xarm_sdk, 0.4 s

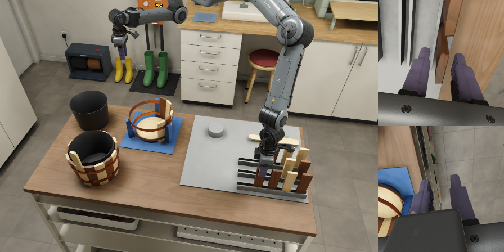R 320 -260 280, 0 0 -100, -72 -70 0, 25. L 251 659 147, 0 0 -100, 77 64 0, 30. Base. Camera 996 1061 1155, -47 -55 -69, -76 65 1
right.set_servo_cartesian([320.0, -260.1, 279.8, 179.9, 0.0, -45.8])
right.set_gripper_position(230)
left.set_servo_cartesian([251.4, 659.3, 147.2, -179.8, -0.1, 129.9])
left.set_gripper_position(272)
base.move(0.0, 0.0, 0.0)

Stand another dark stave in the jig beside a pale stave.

right.set_servo_cartesian([320.0, -260.0, 279.8, 179.9, 0.0, -45.8])
left.set_servo_cartesian([251.6, 659.3, 147.4, -179.9, -0.1, 129.8])
left.set_gripper_position(82)
base.move(0.0, 0.2, 0.0)
